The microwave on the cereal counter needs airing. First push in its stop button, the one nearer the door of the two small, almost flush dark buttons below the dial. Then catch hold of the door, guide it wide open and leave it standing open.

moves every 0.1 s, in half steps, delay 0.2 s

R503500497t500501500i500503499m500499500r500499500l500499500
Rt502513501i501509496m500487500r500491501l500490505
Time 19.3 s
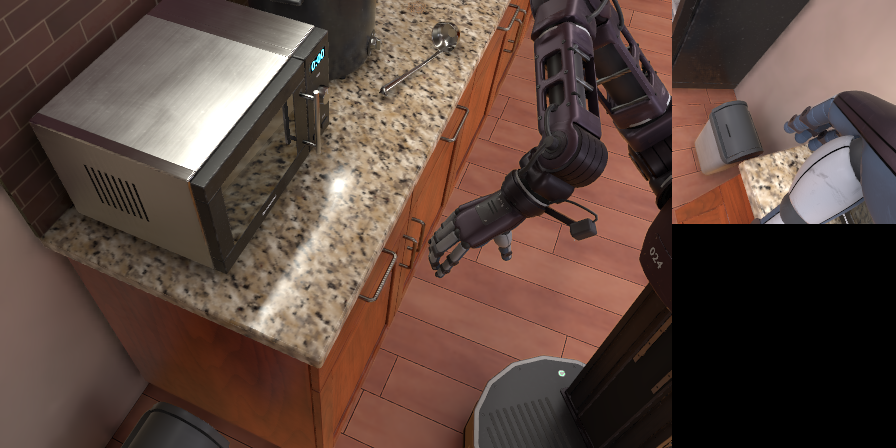C553 R548676366500600500403500477081t513490603i518589604m503590605r489590602l476588586e583623438

Rt503521502i502507497m500483501r499483503l498486506
Rt504522501i502507497m499487502r498483502l497485505
Ri502506496m500484498r498483500l498485504
Ri501506496m500484497r499483499l499485502
Ri501509494m500484496r501484497l500485501
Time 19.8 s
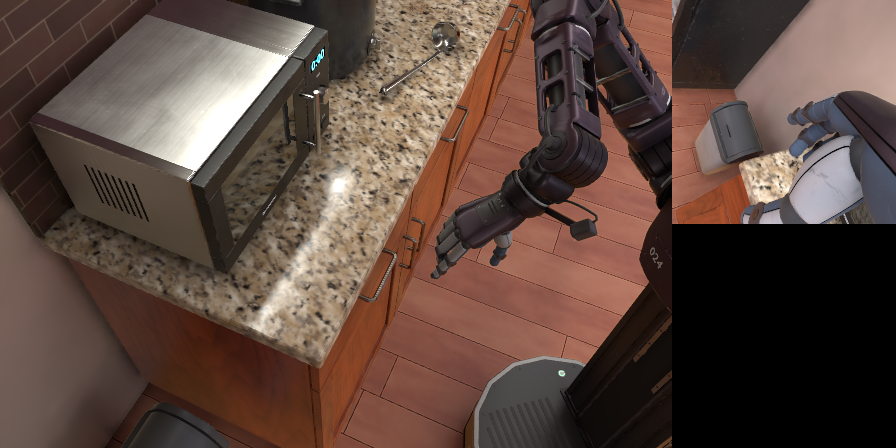C553 R548676366500600500403500477062t516511605i520598600m503573607r488572605l474572592e583623438

Ri501512492m500485495r502485496l503486500
Ri501511491m501486493r502485495l504487498
Ri501509493m501487493r502486494l504491498
Ri500505495m501488492r502487493l502494498
Rm501489493r502487492l502496498
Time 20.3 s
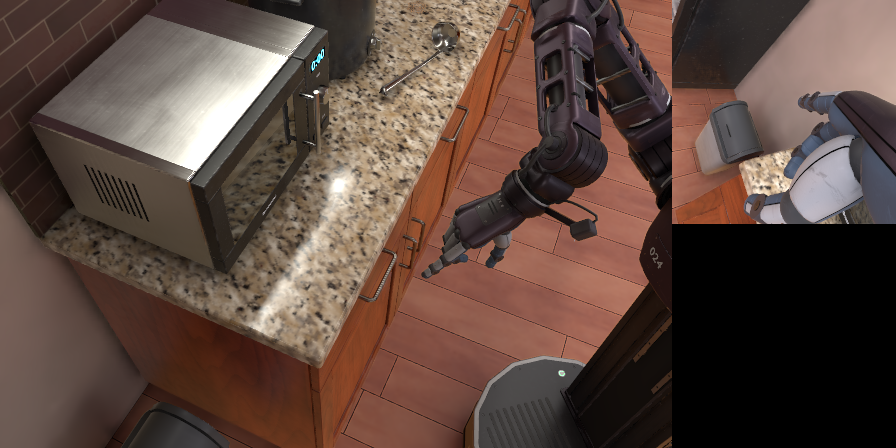C553 R548676366500600500403500477052t517515605i521612590m504547598r489547599l476549593e583623438

Ri500501499m500490494r501491492l502496498
Rr501494493l502497498
Rr500497495l501497498
Rm500499499l501498498
R503498497l501498497
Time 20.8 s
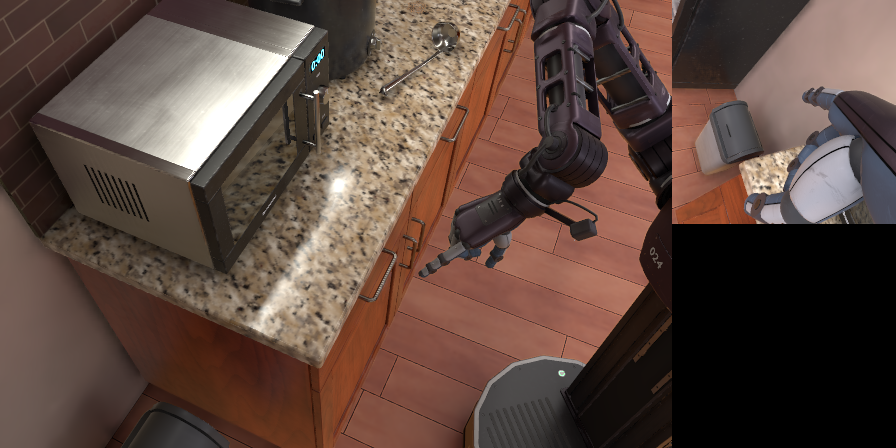C553 R548676366500600500403500477046t517516605i522616586m504532589r492531587l480542589e583623438

Rl501498498
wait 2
R501508518502500501500
R496518543
R491530578504500501500
R488538601507500501500
R487542612509500502500e519540595
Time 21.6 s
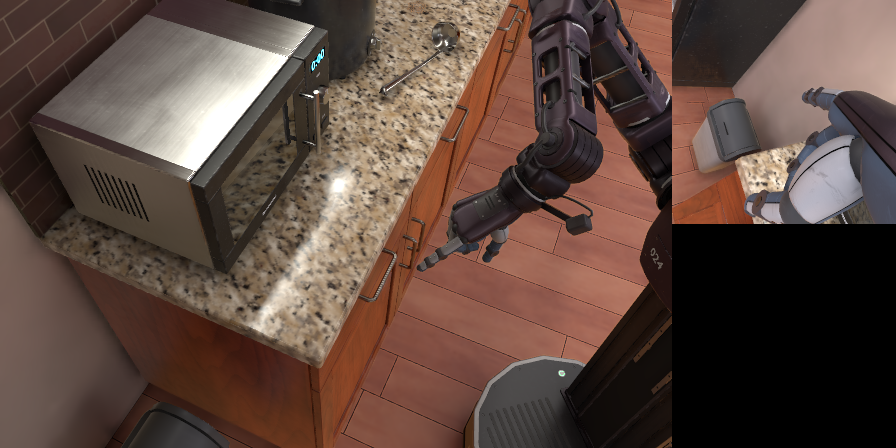C553 R548678371500600500403500477046t517516605i522616586m504532588r491530586l481539587e583624441

R485542614509500502500e525546597
R487542612509500502500e529554595
R488542611509500502500e530564593
R487544612509500502500e537570591
R485544614509500502500e544576586
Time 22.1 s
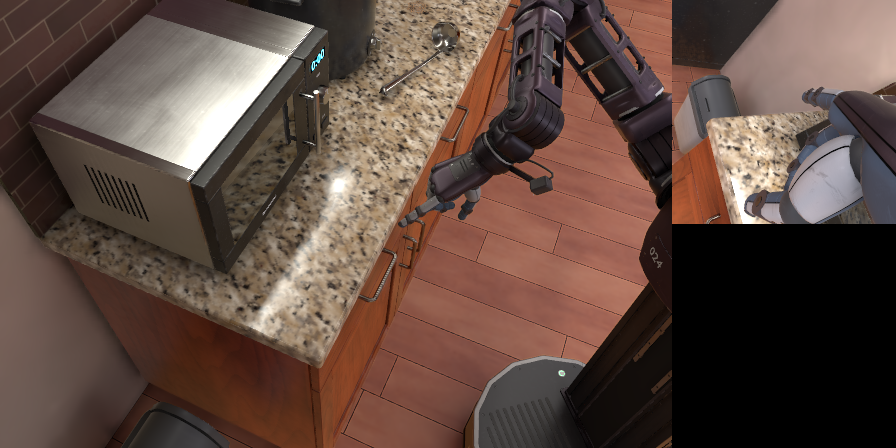C553 R544688398498600506403500477046t517516605i522616586m504532588r491530586l481539587e587634463

R485542611509500502500e546586580
R485542611e547604576
R485542611509500502500
R485544614509500502500
R485544614509500502500
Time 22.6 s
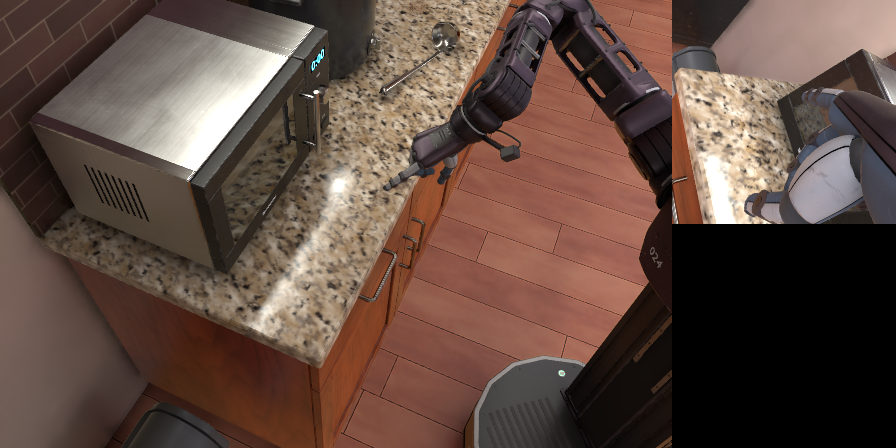C553 R540699425497599512403500477046t517516605i522616586m504532588r491530586l481539587e597654483

R485544614509500502500
R485542614509500502500
R484542613509500502500
R484542613509500502500
R484544613509500502500e547532512
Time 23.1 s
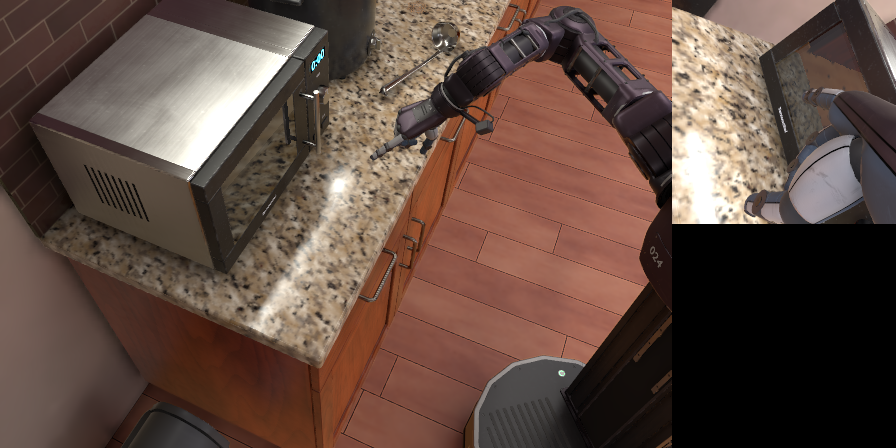C553 R536709453496598518403500476046t517516605i522616586m504532588r491530586l481539587e610676493

R484542613509500502500e539518509
R485542614509500502500
R484542613507500503500
R485542611507500503500
R484544613509500502500
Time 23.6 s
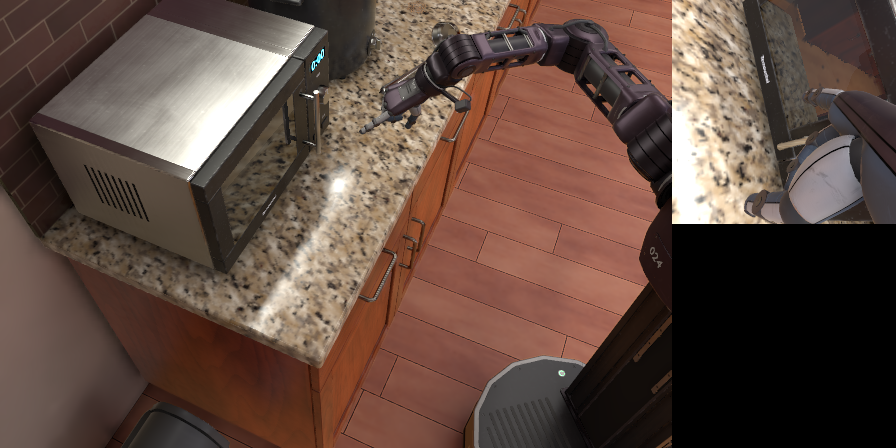C553 R532720481494597524403500476046t517516605i522616586m504532588r491530586l481539587e620685495

R485542608509500502500
R486534591507500503500
R490524567506500502500
R494512536
hold
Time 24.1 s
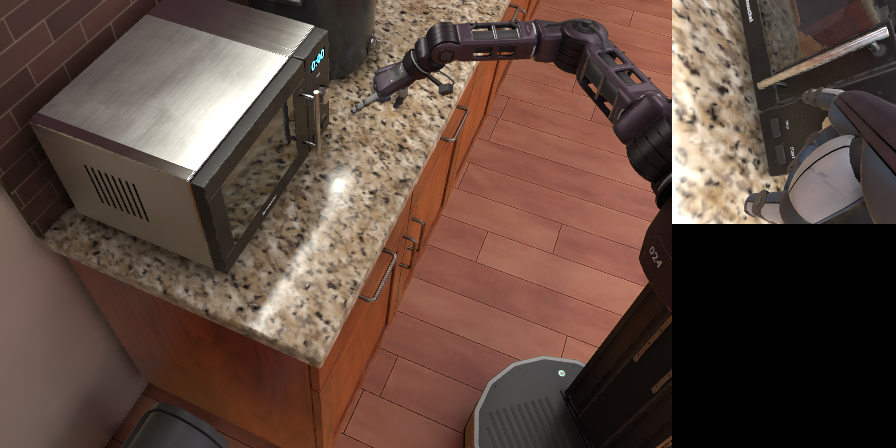C553 R529730507493596529403500476046t517516605i522616586m504532588r491530586l481539587e621684495

R500498500502500501500
R501498496
hold
R497508497
R490522500504500501500
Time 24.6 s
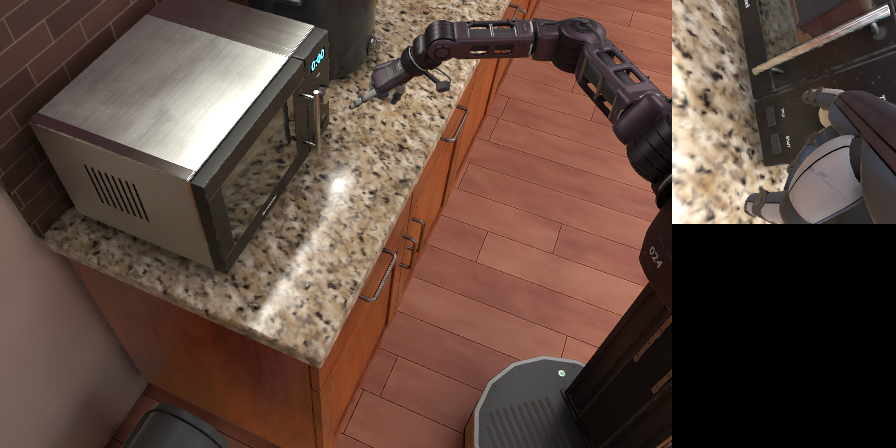C553 R528731510492595530403500476046t517516605i522616586m504532588r491530586l481539587e619684495

R479544504509500502500
R468564505513498503500
R460578509516498503500
R456582511517498504500
R456576511516500505500
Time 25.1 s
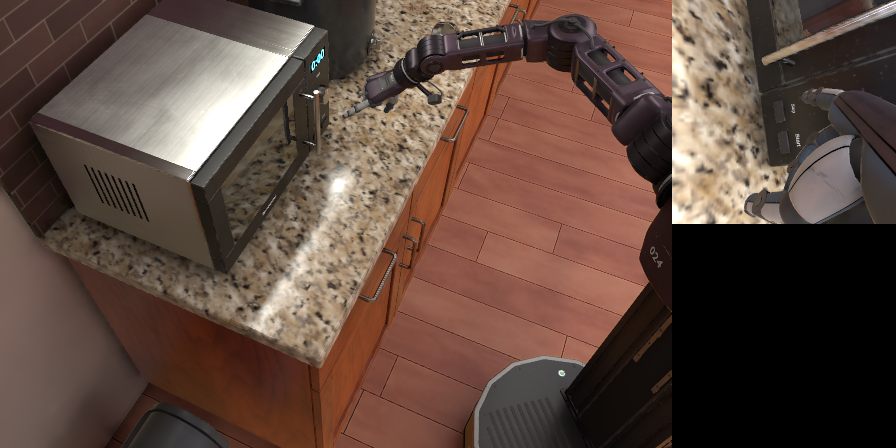C553 R524740511491593535403500475046t517516605i522616586m504532588r491530586l481539587e615682494

R460564509516500505500
R465548508512500504500
R472532509510498503500e463534476
R478516508507500503500e483538486
R485506509e489532491
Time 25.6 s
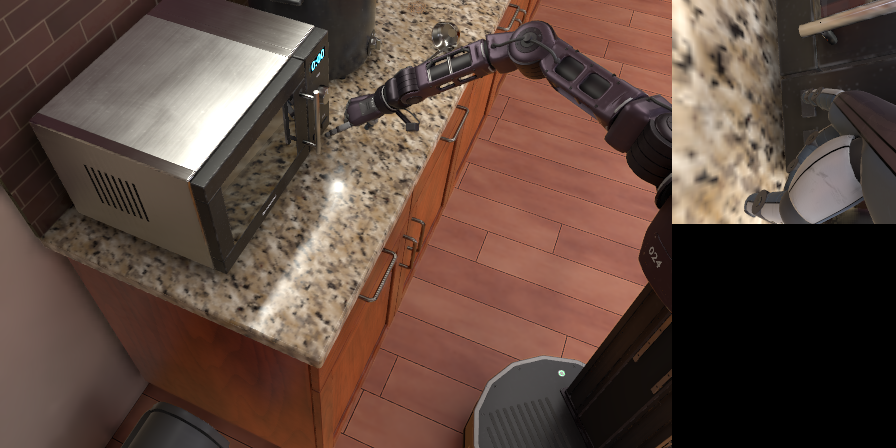C553 R514755515488588546403500475046t517516605i522616586m504532588r491530586l481539587e597680487

R486498504
R488498503
R488498503
R488498503
R492498501500500500500i499501498
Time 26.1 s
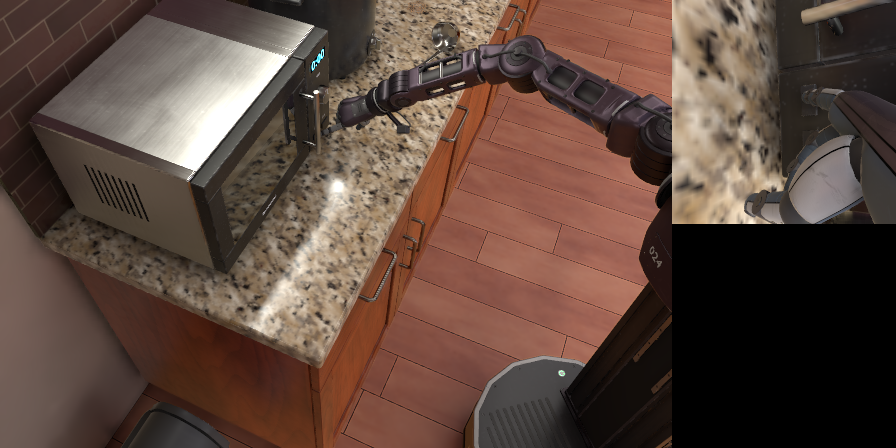C553 R509757517487587548403500475046t517516605i522616587m504532588r491530586l481539587e593686484

Ri496504495
Ri492505494
Ri490506493
Ri489506493
R494496498500502500500t496500499i491485511m499514510r499515510l497516505
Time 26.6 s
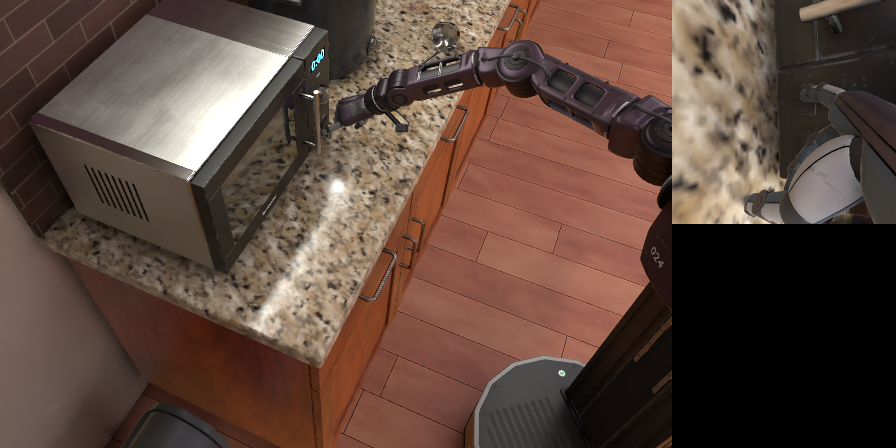C553 R509757518486587548404500473045t517516605i524616586m504532588r491530586l481539587e591688483

R498492496502496501500i494436518m499528516r498529516l497521505
R503486493503488503500i495425512
R516476477505476504500i500450501m500517507l500511501
R523462459508466506500i501496499r500509502l499507500
R525452443508460506500i501514503
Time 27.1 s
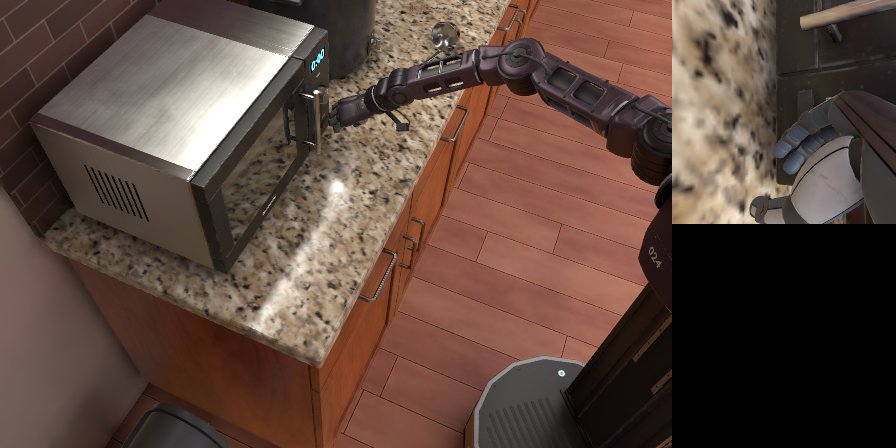C553 R508756517483586548405500467026t513516604i517552604m503558604r490557601l478559592e593687484

R521448432508458506500i500514503
R513442426508458506500i500507501r500501500
R506440423508458506500
R496438425508456506500
R487440430508456506500i500501500
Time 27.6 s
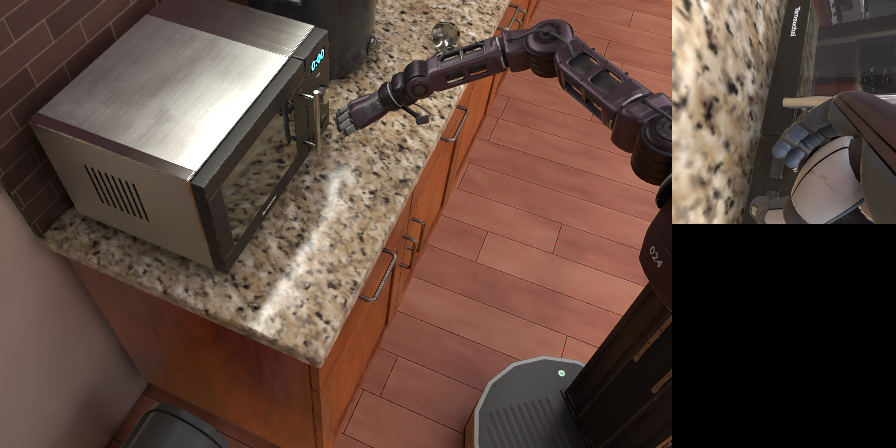C553 R512746505465582546419498442033t513516604i517561605m504562606r490563602l477565592e605682491

R471442443507458508500
R455446457508458506500
R445454476506462505500
R439464490506468505500
R441472504503480505500
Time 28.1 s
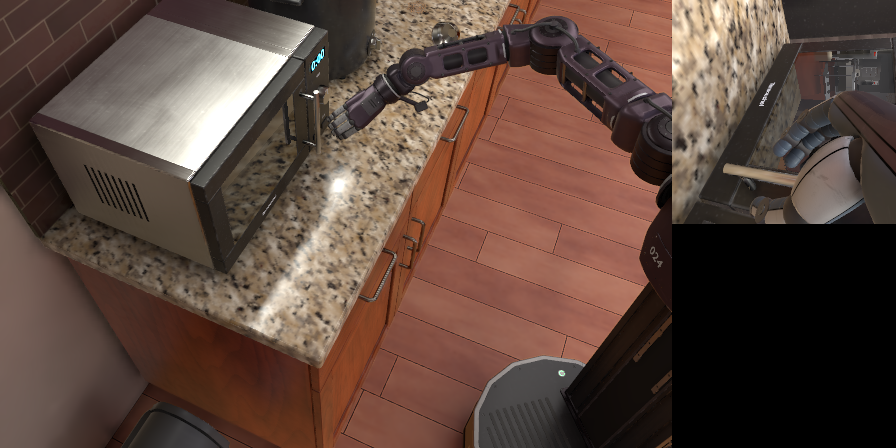C553 R505731490445576534447499415034t513516604i518563605m504562606r490563602l477565592e605681491

R447480509
R457486512502498501500
R470490509
R485494506
hold
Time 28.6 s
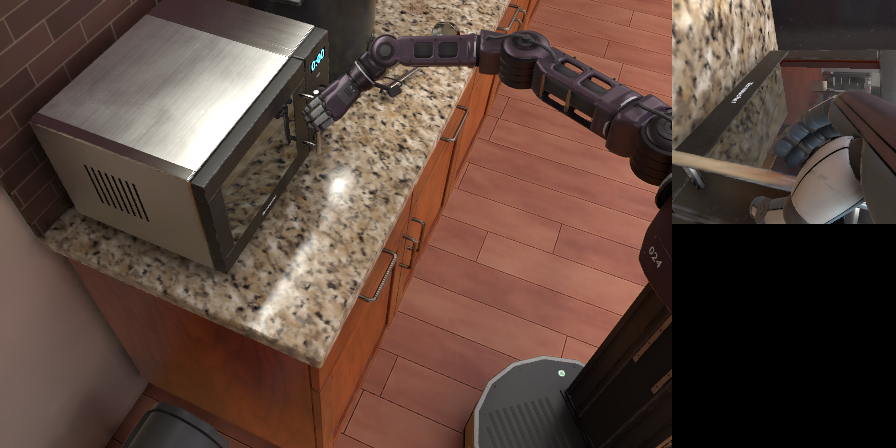C553 R492726491439574528458500409034t513516604i518563605m504562606r490563602l477565592e590682483

hold
hold
hold
Rt500504500i500496500m500494499r500495500l500495500
hold
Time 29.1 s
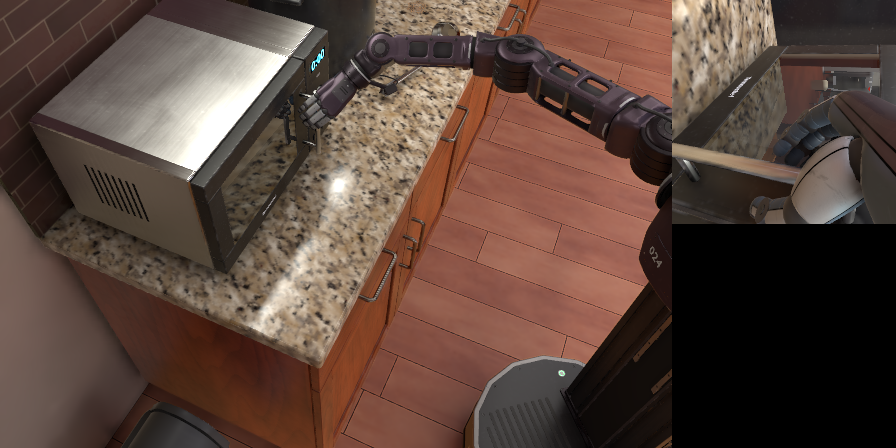C553 R490725492439574529457500410034t513516604i518563605m504562606r490563602l477565592e587683481

R504498498t500504500i500496500m500495500r500495500l500495500
Rt500504500i500496500m500496500r500495500l500495500
Ri500496500m500496500r500495500l500495500
Rt499503500i500496500m500495500r500494500l501495500
Rt499503500i500496500m500496500r500494500l501495500
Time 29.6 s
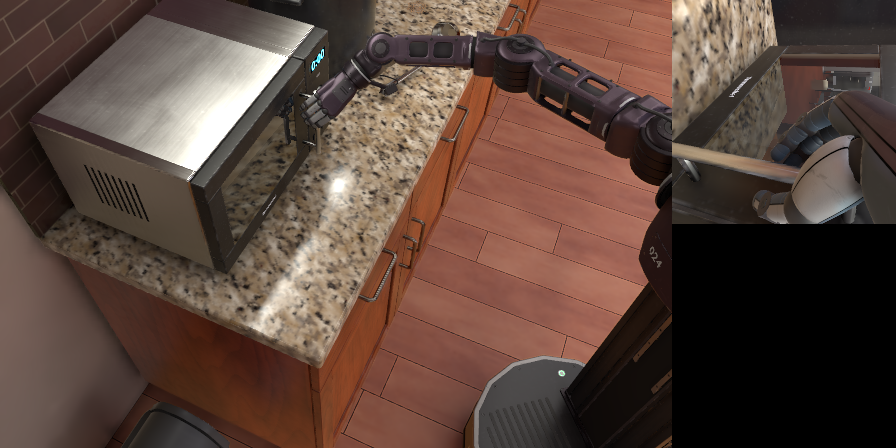C553 R491725492439574529457500410022t513521604i517557605m504555605r490556602l476557592e588683481

Rt500504500i500496500m500495500r500494500l500495500
Rt500504500i500496500m500495500r500494500l500495500
Rt500504500i500496500m500495500r500494500l500495500
Rt500504500i500495500m500495500r500495500l500495500
Rt500504500i500495500m500495500l500495500
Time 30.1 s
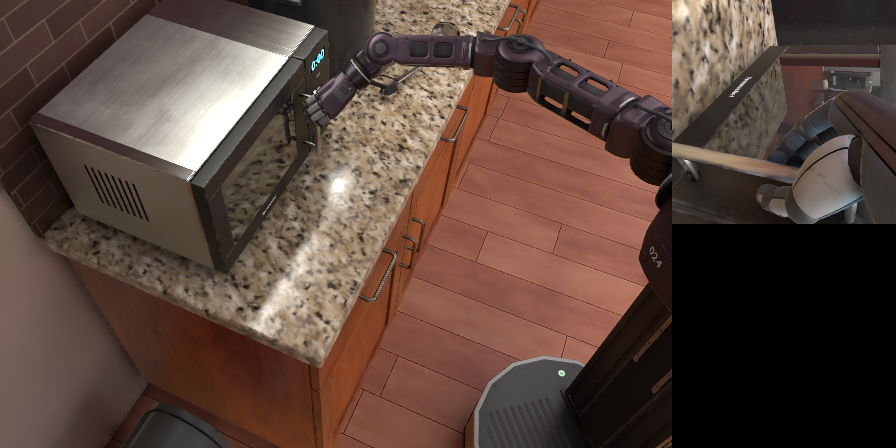C553 R491725492439574529457500410012t513525604i517551605m504548605r490548603l477550592e588683481

Rt500504500i500501500
Rt500504500i500501499
Rt501506498i500494498m500499499r500496500l500497500
Rt502514495i499487496m500497498
Rt502515494i499486496m500496498
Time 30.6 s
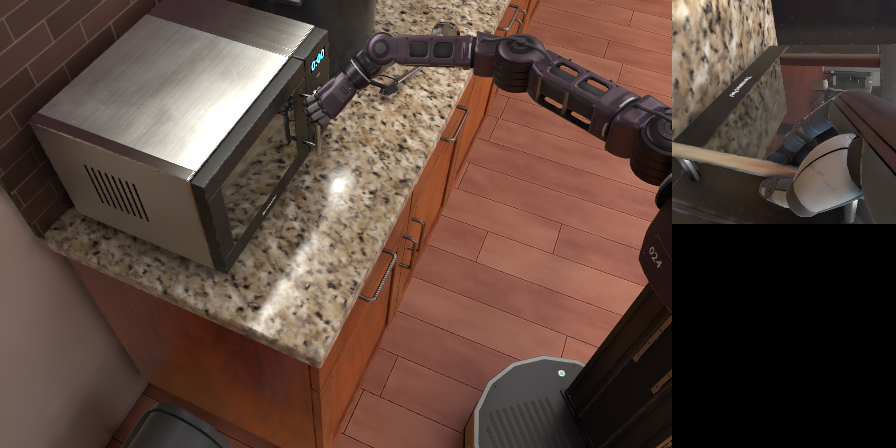C553 R491725492439574529457500410003t513530605i518550606m504542605r490543603l477544592e588683481

Rt502515494l501498500
R507496495t503519491i500485494m500496498
R512496492t503522489i499484493m500496498
R521496486t504525486i498481491m501495497l500498499e519488518
R535496479500498500500t505528484i498480490m501495497
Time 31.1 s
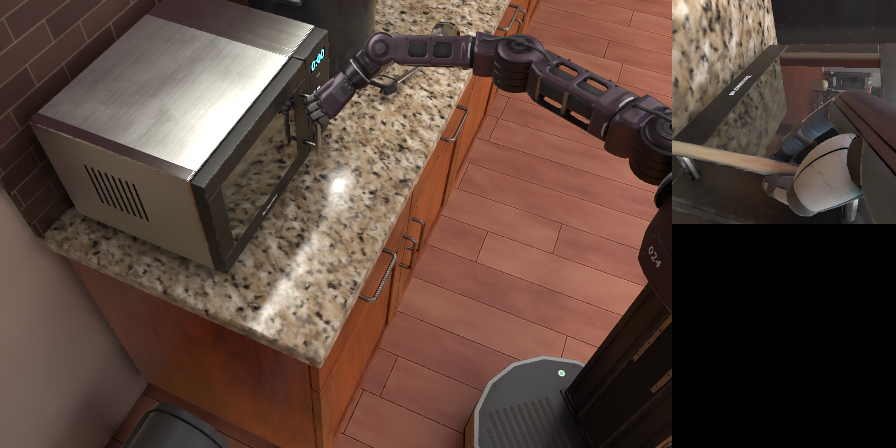C553 R490725492439574529457500410000t513534603i518547606m503539604r490539603l477541592e588683481

R546494468498496499500t506530482i501479489m501494496
R554494461500496500500i499482490l497501500
R556496455t504523486i498482491m501494497
R562498445500496500500t505525484i498479489l495501501
R569498433t505524484
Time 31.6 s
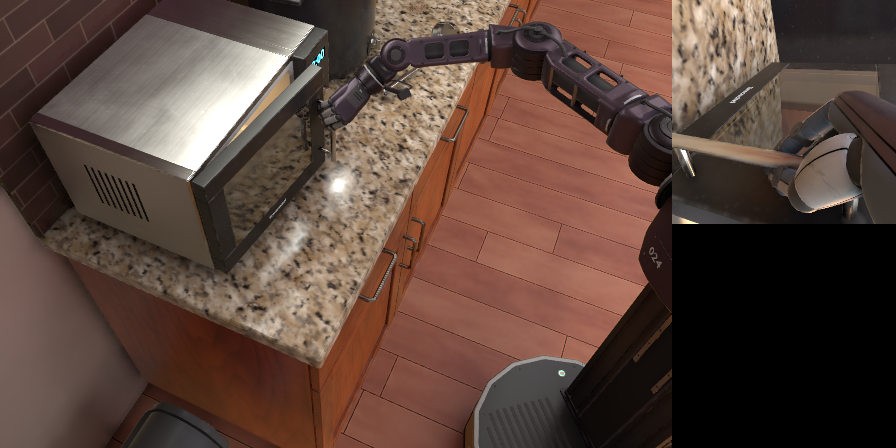C553 R497725488439574528459500409000t513541601i518544605m503536602r490537602l479538591e596680487

R575498419498496499500t505525484i498477488m501495497l495501501
R578498409
R575498401i498476487m501495497l494500500
R571500395i498475487
R564500392t505523485l496499500
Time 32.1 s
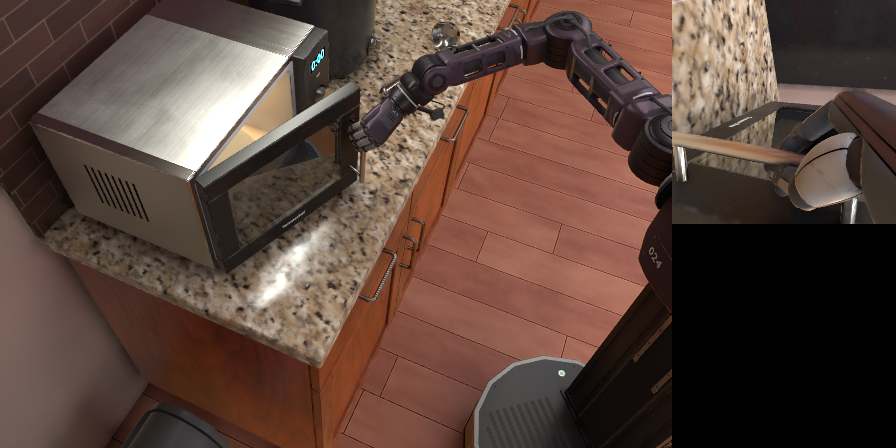C553 R515725470438574526460500408000t513543600i518546606m504535602r490536601l478540591e612679493

R559500388500502497500t505522486
R551502385501504498500i497474486m501495497l499498500
R545502383500506500500i497473486
R538502379500506500500l500498499
R531502379498506499500i497472485m500497499l500498499
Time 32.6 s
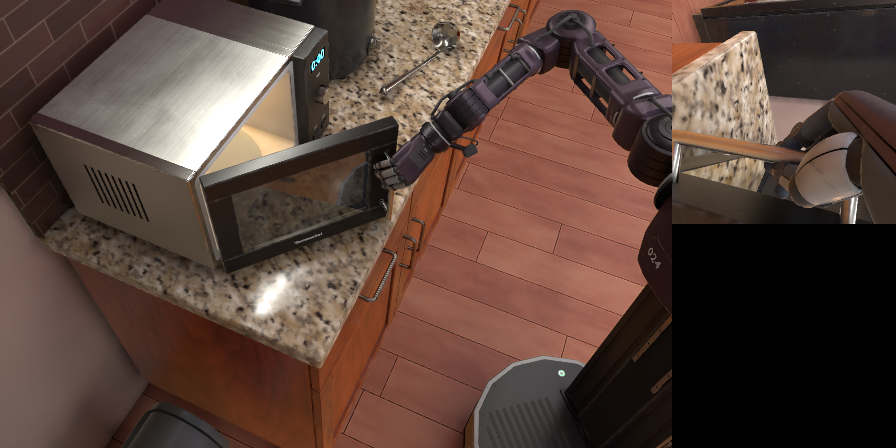C553 R527725444439574528459500409000t513544600i518547606m504533601r490539602l476541592e614679494

R525502376498508499500e400502455
R518502376500510500500l499499500e388502438
R509502374501510498500e381506422
R502502373501512498500e381516405
R493502374501512498500e387516386
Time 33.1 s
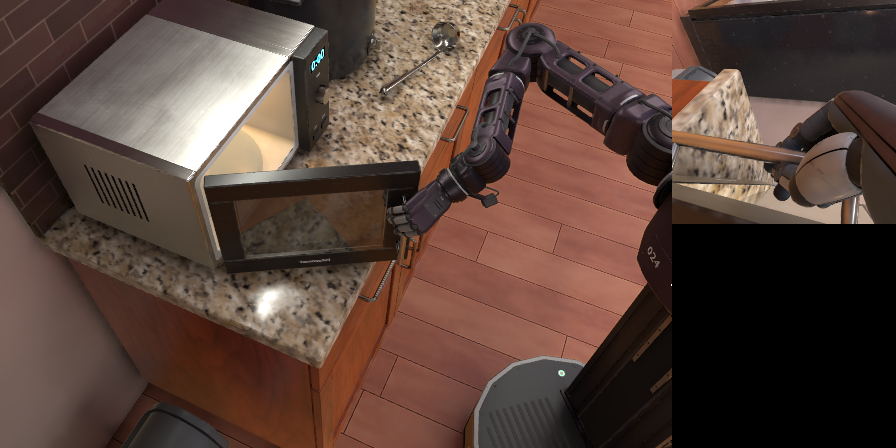C553 R530725416441574532452499413000t513544600i518547606m504531601r490539602l476540591e594680485

R486502373501514498500e397512379
R478504374501516498500e409500371
R471504377503516500500e421480362
R466504388503516500500e437462367
R468504402503514500500l500499500
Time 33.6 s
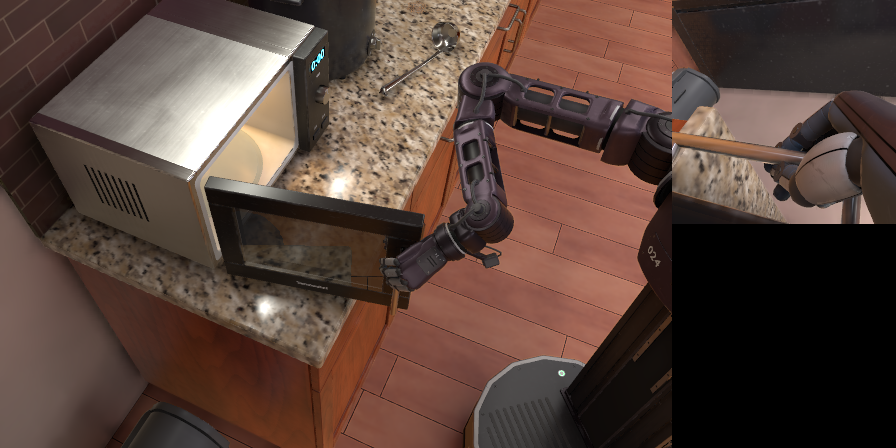C553 R524726388447575539440499420000t513544600i518546606m504531601r490539602l476540591e569682459

R471504421503512500500
R476504434502510501500
R483504448502508501500l500499500
R490504458
R500504472501502498500
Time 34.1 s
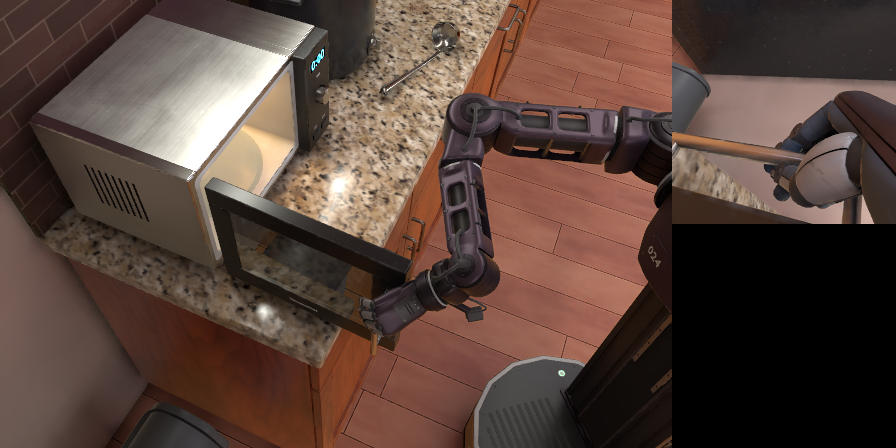C553 R515726370451575545431499428000t513544600i518546606m504531601r490539602l476540592e559678434

R507504482
hold
hold
R510504488t505517490i498479490
R510504485t502506497i499492497m500499499e498490490
R510504485t500499500i500501500m500501500r500501500l500501500e497486488
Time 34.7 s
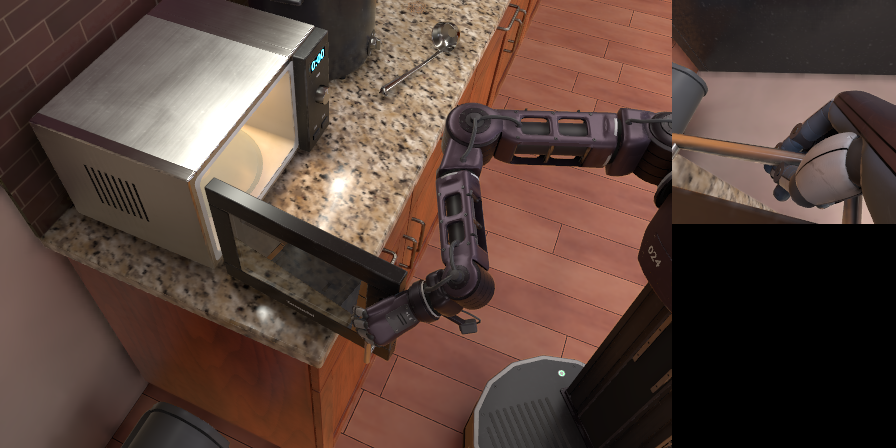C553 R513726367453575546429499429000t513544600i518546606m504531601r490539602l476539592e558679429

R510504485t500497500i500503500m500504501r500504500l501502500
R507502485t500496500i500504499m500506501r500506500l500505500
R508502486503498500500t500481503i500515499m501528506r499522501l501525499
R515500481t500480503i500517498m500535505r500518501l502526499
R523498478t499482503i500510500r501511499l504522498
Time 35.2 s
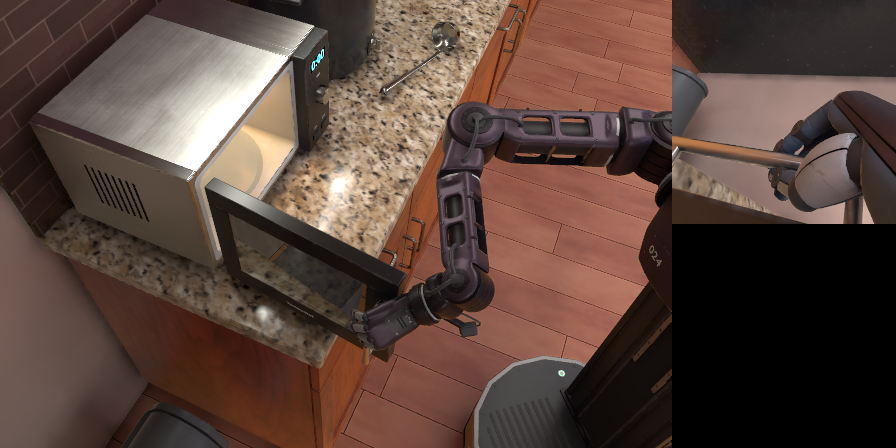C553 R512726366453575546429499429000t513540601i518550606m504532599r490542602l477542592e558677427

R532496469t500490501i500501500m499510500r500506499l501506499
R541494461m499499501l499498501
R555490447l499497501e505422430
R563486438l499497501e512410415
R562486439t500499500m500499500l500499500e518426417
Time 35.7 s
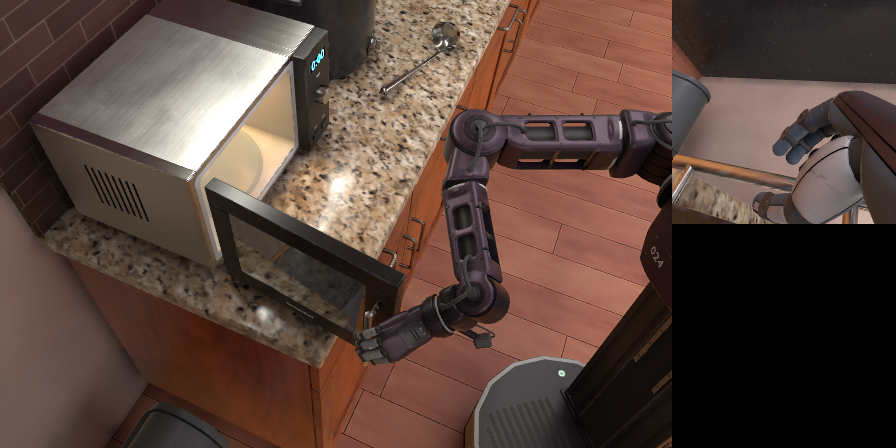C553 R517726361452575546430500429032t513519604i518563605m504564605r490561602l478567591e557675422

R554488449e518450433
R540492463e516466448
R528494474e513476462
R517496485
hold
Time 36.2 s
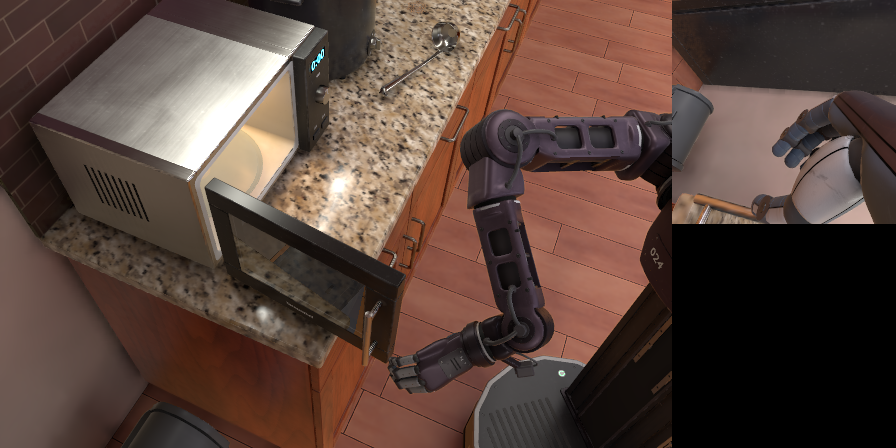C553 R531723347452574547430500429032t513517604i518562605m503562605r489563602l477564592e561660405

hold
hold
hold
hold
hold
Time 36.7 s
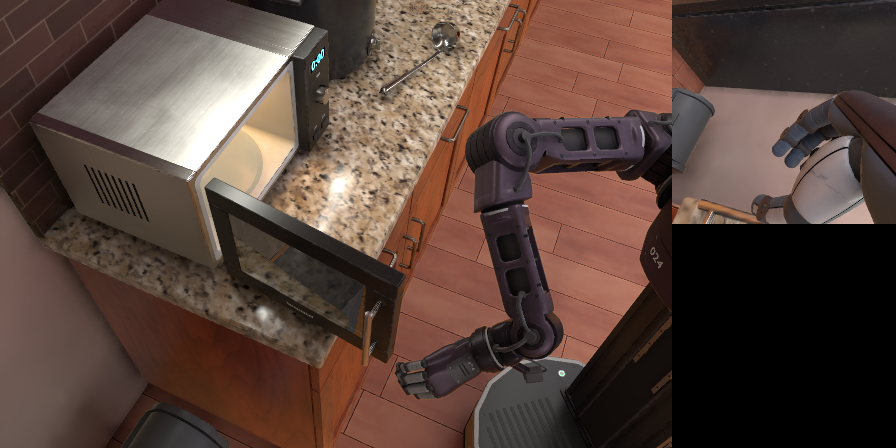C553 R532722346452575547430500429032t513517604i518562605m503562605r489563602l477564592e562658402

hold
hold
hold
hold
hold
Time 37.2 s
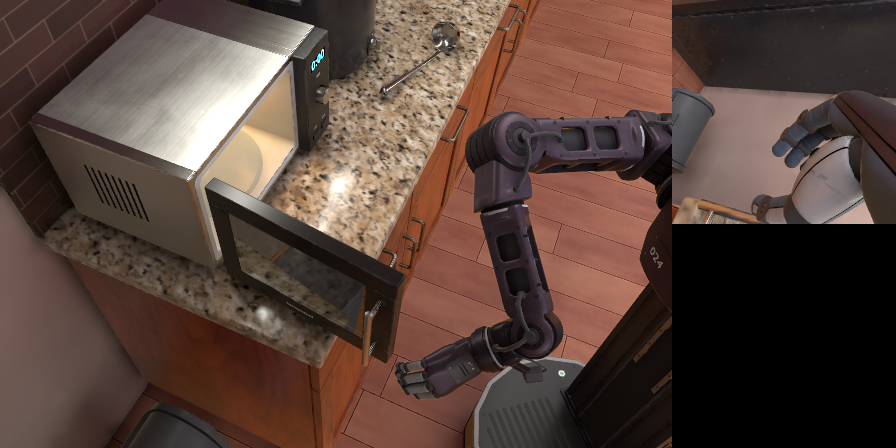C553 R532722346452575547430500429032t513517604i518562605m503562605r489563602l477564592e562658402

done
